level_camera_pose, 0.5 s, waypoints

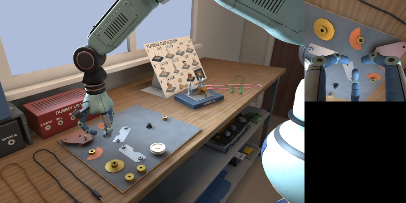R -174 373 594, 1 100 0, -60 1 80, 32, tips 0 -24 133, 21 12 133, -21 12 133. Base. Camera 1234, -1 40 91, 100 3 0
R456593398501600500440501580032t500500500i500500500m500500500 B500500500

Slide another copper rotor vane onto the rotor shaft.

R448600390500600500440500580031
